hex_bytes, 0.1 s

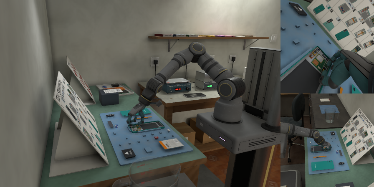R -15 444 895, 5 100 2, -94 5 -33, 9, tips 15 24 90, 15 55 91, 5 37 62. Base. Camera 452, 0 30 95, 100 -1 0

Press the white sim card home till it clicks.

800800800800800800E61800800800800800800800800800800800800
